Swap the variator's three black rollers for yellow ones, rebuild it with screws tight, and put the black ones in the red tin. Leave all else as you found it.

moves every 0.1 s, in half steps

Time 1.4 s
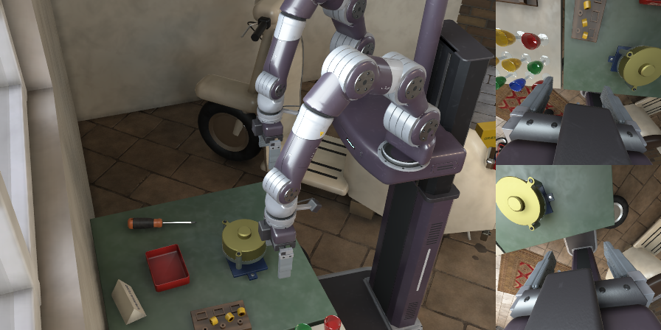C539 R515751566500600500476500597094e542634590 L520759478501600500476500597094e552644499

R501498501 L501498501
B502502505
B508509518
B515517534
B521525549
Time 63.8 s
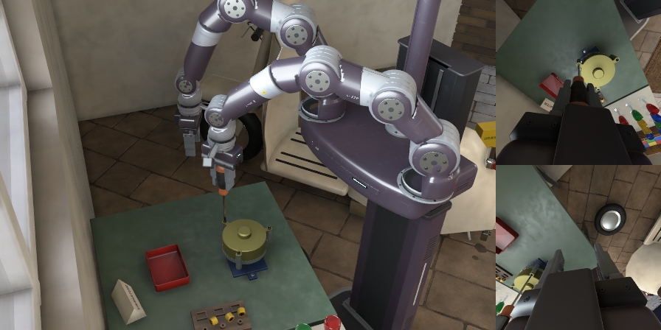C539 R460762590500600500512500599060e496644586 L486750534501600500587500450030e541655519

hold
L503498500
L503500500
L503506500
L503508500500494500500
L503506500500470500500
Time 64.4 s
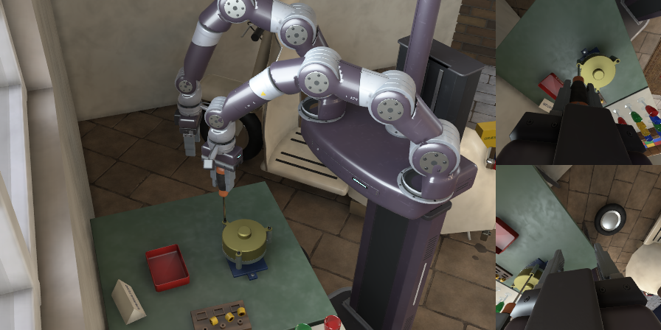C539 R460762590500600500512500599060e496644586 L486752534501600500589499455030e541656519

L504502498501442501500
L504500498501414501500
L503500497500394500500
L503500497500386500500
L503500497500384500500
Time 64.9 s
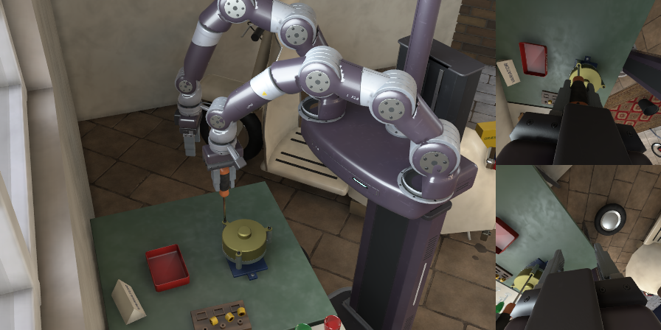C539 R460762591500600500512500599060e496644586 L486752534500600501590500544030e541655519

L506500497500384500500
L506500497500384500500
L506500497500384500500
L504500498499384499500
L504500498500384497500
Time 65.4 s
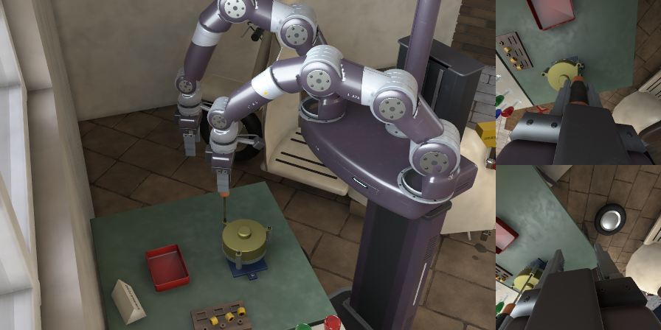C539 R460762591500600500512500599060e496644586 L487751534499600500500500600030e542655519

L506500500500384497500
L506500500499384499500
L506500500499386499500
L506500500499384499500
L506500500500384497500
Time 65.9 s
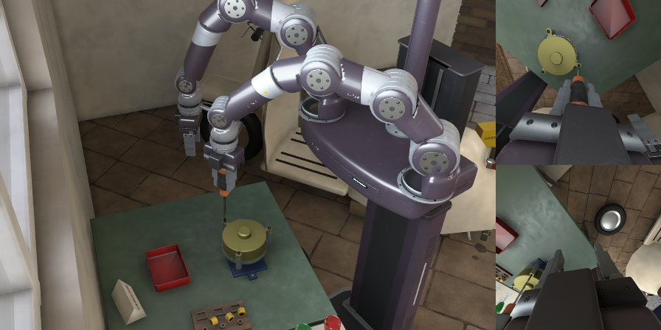C539 R460762590500600500512500599060e496644586 L487751534499600500410500544030e542655519

L506500500500384497500
L504500501500384497500
L504500501500384497500
L504500501501384499500
L504500501501384499500
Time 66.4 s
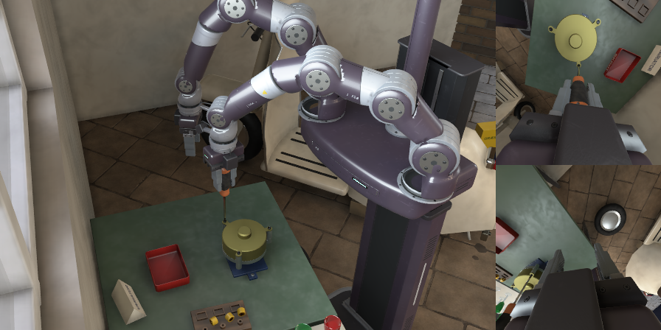C539 R460762590500600500512500599060e496644586 L487751535500600500421500439030e542655519

L503500503500392497500
L503500503500434497500
L504500501501478499500
hold
hold
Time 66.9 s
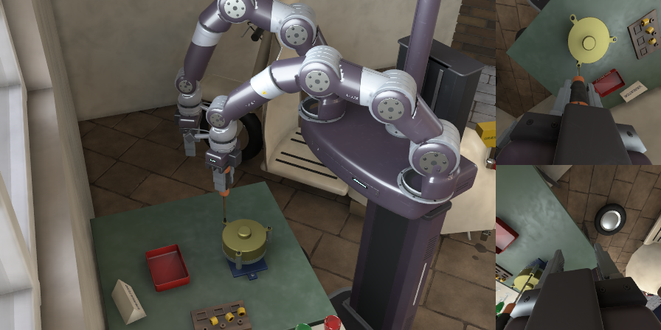C539 R460762590500600500512500599060e496644586 L487751535500600499451499413030e541655519

L504492501
L504486501501506499500
L504486501500530500500
L504492498500558500500
L504496498500586500500
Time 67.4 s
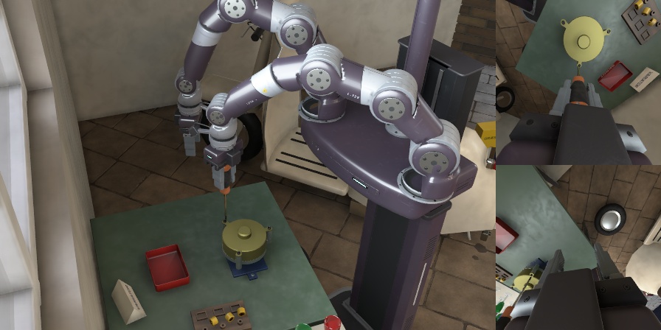C539 R460762590500600500512500599060e496644586 L487750535501600499426500432030e542654519

L504498498501606501500
L504498498501614501500
L504498498499614501500
L503498497499614501500
L503498497500616500500
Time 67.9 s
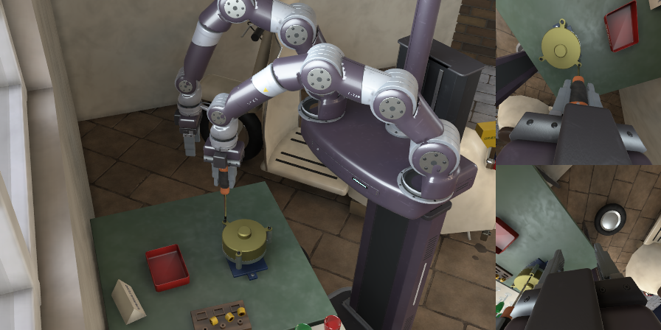C539 R460762590500600500512500599060e496644586 L487750534500600499406500534030e542654519

L503498497500616500500
L503498497501616501500
L503496497501616501500
L503496497499616501500
L501498499499616501500
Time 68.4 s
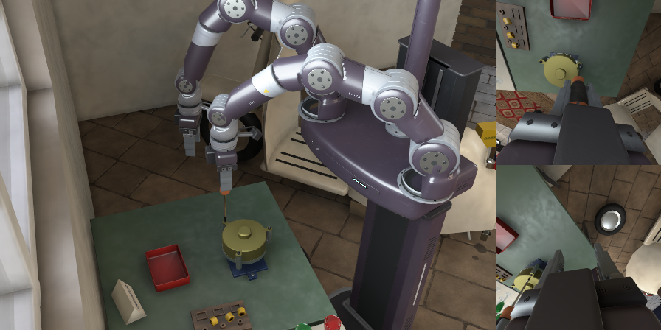C539 R460762590500600500512500599060e496644586 L487750534500600500489500599030e542654519

L501498499499616501500
L501498499499616501500
L501498499500616500500
L500496500500616500500
L501498501500616503500
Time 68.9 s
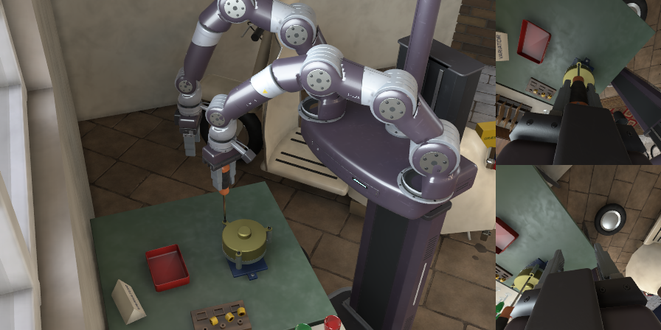C539 R460762590500600500512500599060e496644586 L486750534500600500584500554030e542654518

L501498501500614503500
L503498500499616501500
L503498500499616501500
L501498501500608500500
L501496501500566500500
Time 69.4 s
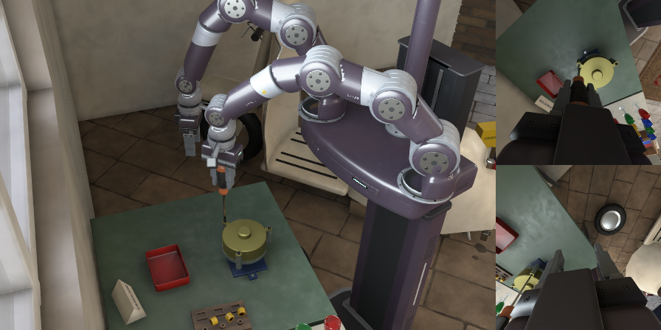C539 R460762590500600500512500599060e496644586 L486750534501600500589499455030e542655519

L503496500500522500500
hold
hold
L504502498
L504506498
L503508500
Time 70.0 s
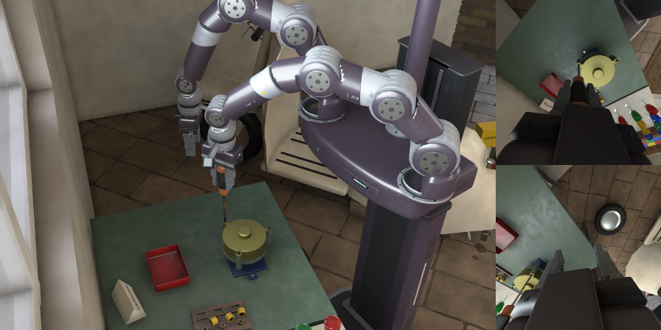C539 R460762590500600500512500599060e496644586 L486750534501600500587499451030e541655519

L503508500501494501500
L504506498501470501500
L504502498500442500500
L504502498500414500500
L503502497500394500500
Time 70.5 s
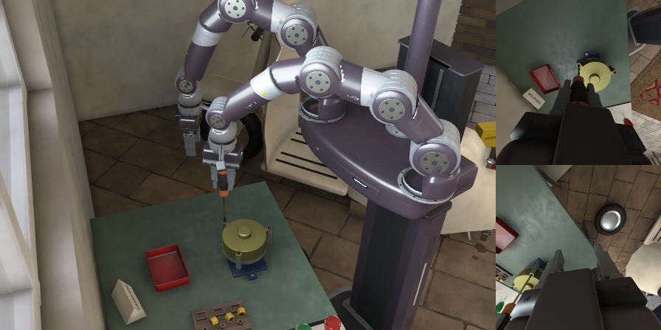C539 R460762590500600500512500599060e496644586 L486751534500600501600500491030e541655519

L503502497501386499500
L504502496501382499500
L506502497500382500500
L506502497499384499500
L506502497499384499500
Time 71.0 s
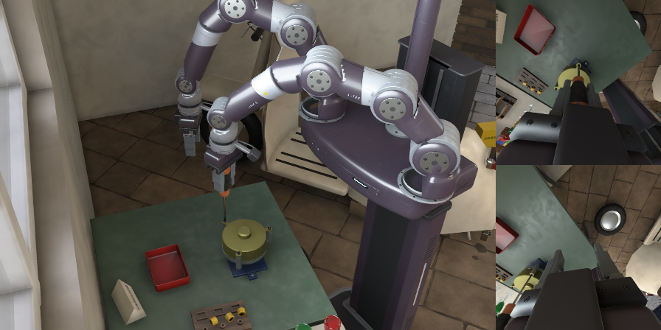C539 R460762590500600500512500599060e496644586 L487751534499600501553500585030e542655519

L506502497499382499500
L507502498499382499500
L507502498499382499500
L507502498500384497500
L507502498500384497500
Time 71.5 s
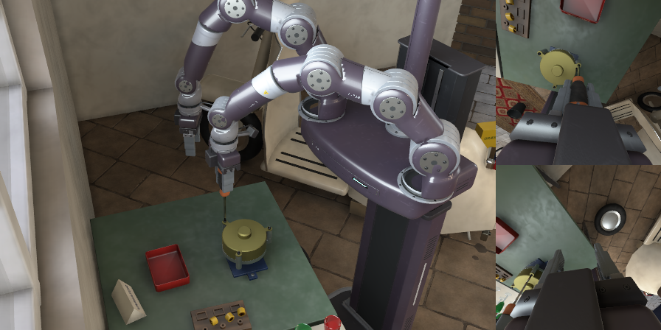C539 R460762590500600500512500599060e496644586 L487751534499600500448499585030e542654519

L507502501500382497500
L507502501500382497500
L507502501500382497500
L506502503500382497500
L504502501500382497500
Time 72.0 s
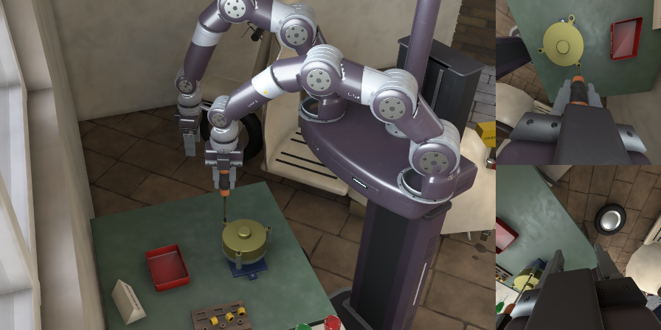C539 R460762590500600500512500599060e496644586 L487751535499600499401499490030e542655519

L504502501501384499500
L504502501501384499500
L504502501501390499500
L504502501501432499500
L504502501501476499500
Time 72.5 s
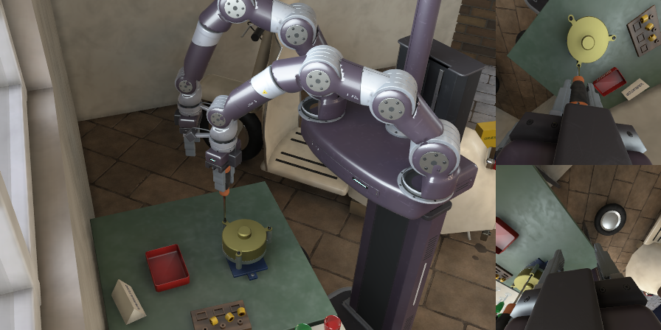C539 R460762590500600500512500599060e496644586 L487751535500600499450499413030e542655520

hold
L506502500
L506500500
L506494500
L504488501501504499500
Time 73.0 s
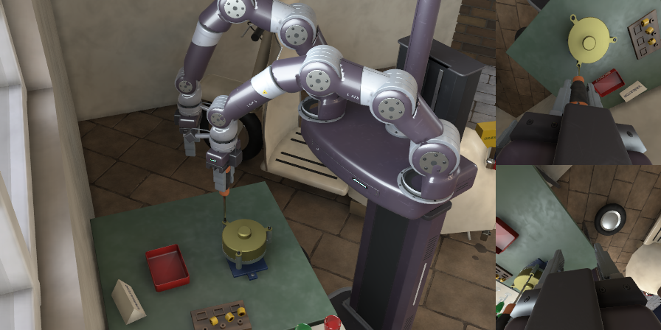C539 R460762590500600500512500599060e496644586 L487751535500600499452499412030e542655519

L504486501501528499500
L504492498500558500500
L506498497500586500500
L504498498500606500500
L504498498500614500500
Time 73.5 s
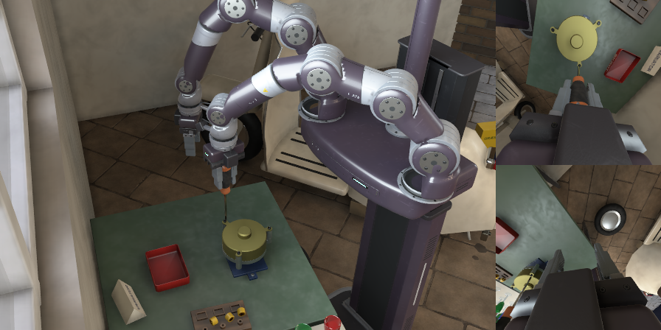C539 R460762590500600500512500599060e496644586 L487750535501600499409500458030e542654519

L504498498500616503500
L506498497500616503500
L504498496500616500500
L503496497500614500500
L501496499500614500500
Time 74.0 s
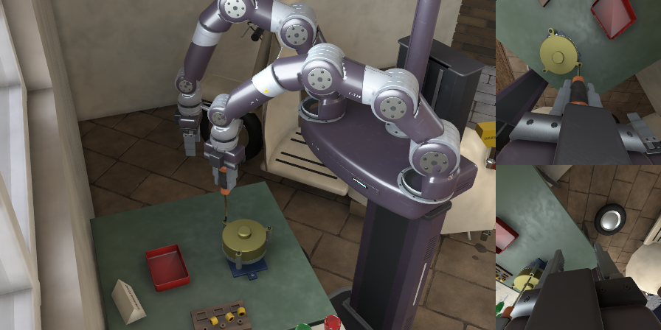C539 R460762590500600500512500599060e496644586 L487750534500600500422500562030e543654519

L503498497499616501500
L501498496500616503500
L500498497500616500500
L501498499500616500500
L500498500499616501500
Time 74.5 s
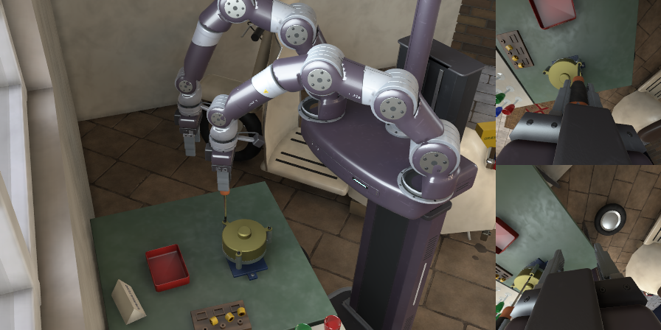C539 R460762590500600500512500599060e496644586 L487750534500600500521500598030e542654518

L500498500499616501500
L500498500499616501500
L503498500501616501500
L503498500501616501500
L501498501499616501500
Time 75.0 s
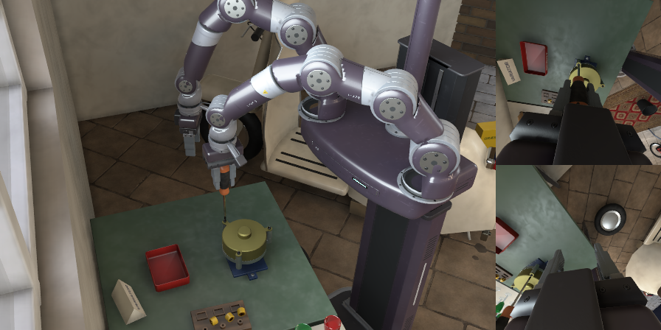C539 R460762590500600500512500599060e496644586 L486750534500600501597500524030e542654518

L501496501499616501500
L501496501500608500500
L503498500500566500500
hold
hold
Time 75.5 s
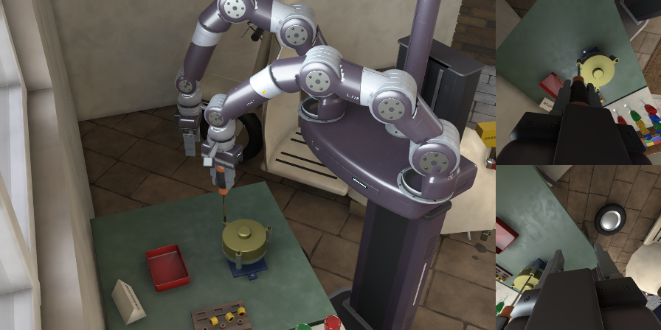C539 R460762590500600500512500599060e496644586 L486750534501600500588499452030e541655519

L503498500501500501500
hold
hold
L504500498
L504502498
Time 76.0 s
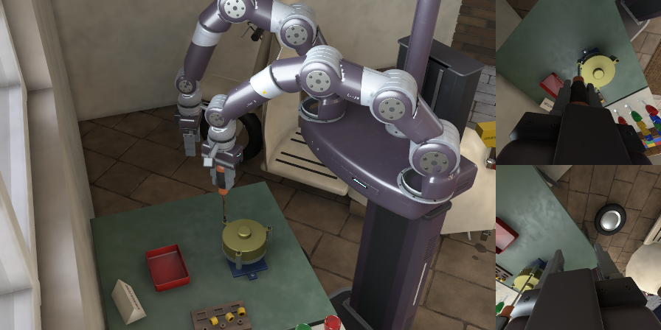C539 R460762590500600500512500599060e496644586 L486750534500600501588500452030e542655519

L504506498
L504508498500494500500
L503504500500470500500
L503502500500442500500
L504502498500414500500
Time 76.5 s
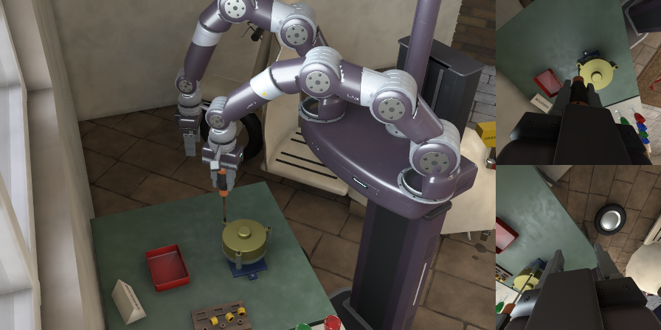C539 R460762590500600500512500599060e496644586 L486751534500600501596500473030e541655519

L504502498500394500500
L504502498501386499500
L504502498501384499500
L504502498501382499500
L506502500499382499500
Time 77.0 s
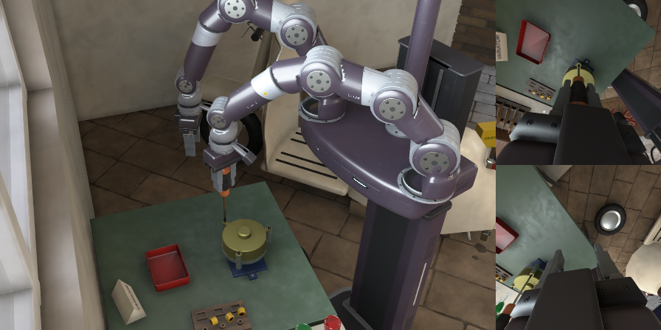C539 R460762590500600500512500599060e496644586 L487751534499600501570500571030e542655519

L506502500499382499500
L506502500501384499500
L506502500501384499500
L506502500501382499500
L506500500501382499500
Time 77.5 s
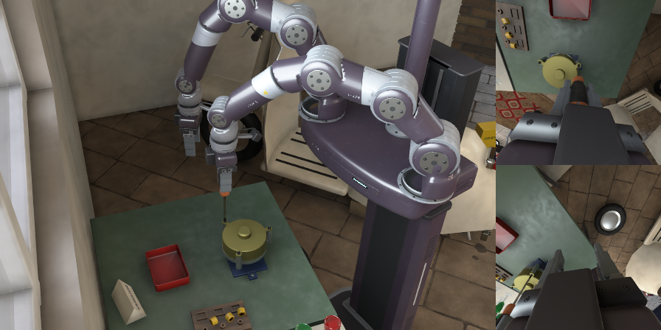C539 R460762590500600500512500599060e496644586 L487751534499600500467500594030e542655519

L506500503501382499500
L506500503500384497500
L504500501501384499500
L504500501501384499500
L504500501501384499500
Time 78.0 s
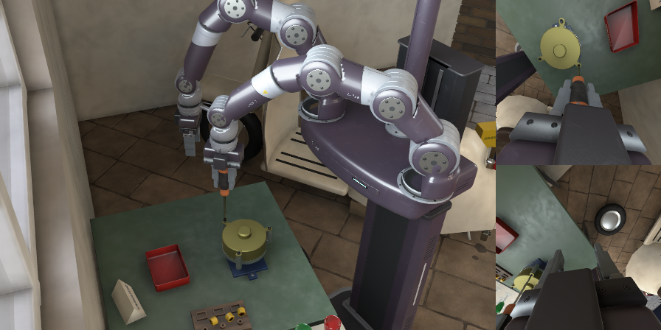C539 R460762590500600500512500599060e496644586 L487751535500600499401500511030e542655519

L503500503501384499500
L501500501501384499500
L503500500501384499500
L503500500501392499500
L503500500501434499500
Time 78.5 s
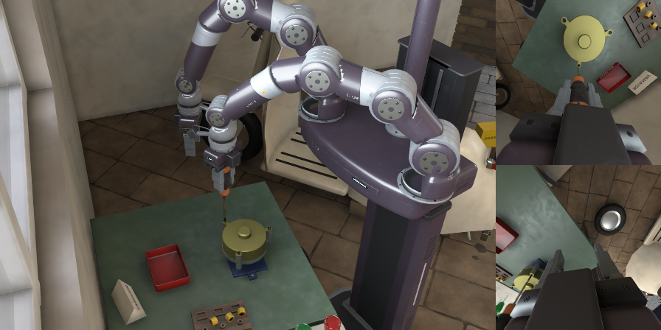C539 R460762590500600500512500599060e496644586 L486751535500600499444500417030e541655519

hold
L504500501501496501500
hold
hold
L503492500501502499500
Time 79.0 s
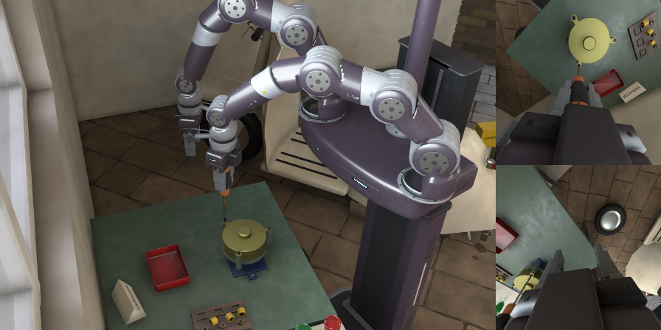C539 R460762590500600500512500599060e496644586 L487751535500600499453499412030e542655519

L503486500501506499500
L503486500500530500500
L503494500500558500500
L506498500501586501500
L504498498501606501500
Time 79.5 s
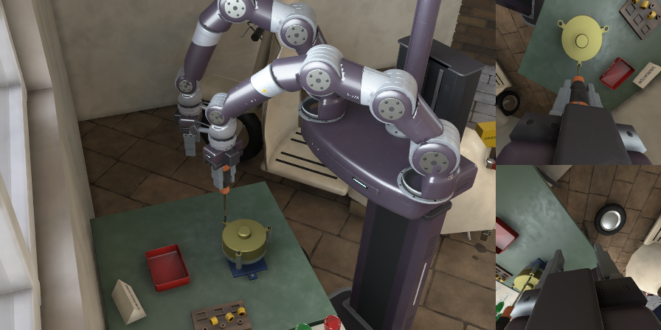C539 R460762590500600500512500599060e496644586 L487750535501600500421500439030e542654519

L504496498499614501500
L504498498499616501500
L504498498500616500500
L504498498500616500500
L504498498500616500500
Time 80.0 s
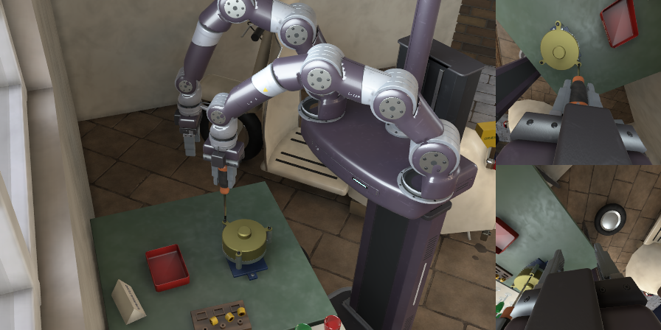C539 R460762590500600500512500599060e496644586 L487750535500600499410500543030e542654519

L504498498500616500500
L503496497501616501500
L503496497500616503500
L501498499499614501500
L501498499499614501500
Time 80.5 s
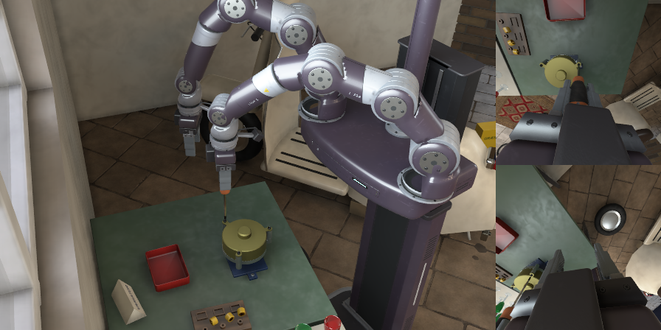C539 R460762590500600500512500599060e496644586 L487750534499600500499500600030e542654519

L501498499500616500500
L501498499500616500500
L501496499500616503500
L501496499500616503500
L503498500499616501500
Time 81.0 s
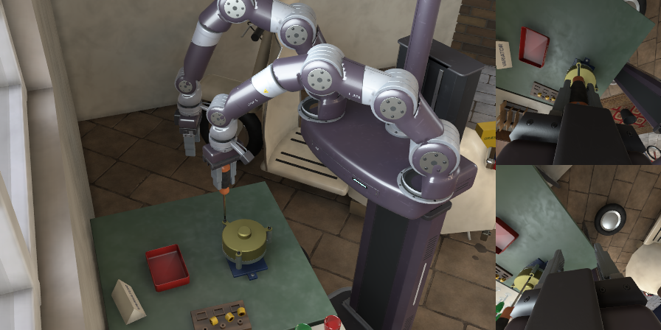C539 R460762590500600500512500599060e496644586 L486749534500600501589500545030e542654518

L503498500499616501500
L500498500499616501500
L500498500500608500500
L503498500500566500500
hold
